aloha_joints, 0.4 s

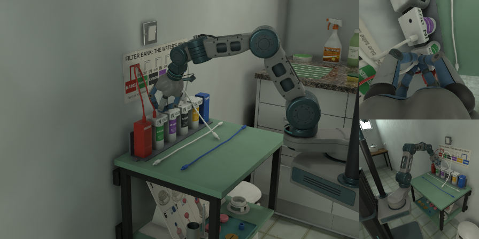R joints -48 10 25 85 24 44 -114, 642 361 174, 48 1 -88, -58 75 -31, 7, tips 0 -18 156, 9 0 155, 0 8 156, -16 0 156. Torso joints 528. Camera -654 1367 719, 72 -61 -34, -65 -76 1
[-0.843, 0.171, 0.433, 1.480, 0.425, 0.774, -1.986, 0.05, 0.000, -0.018, 0.156, 0.009, 0.000, 0.155, 0.000, 0.008, 0.156, -0.016, 0.000, 0.156, 0.528]

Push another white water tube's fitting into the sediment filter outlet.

[-0.842, 0.172, 0.445, 1.502, 0.413, 0.749, -1.971, 0.00, 0.000, 0.008, 0.140, -0.024, 0.000, 0.127, 0.000, -0.027, 0.127, 0.021, 0.000, 0.128, 0.528]
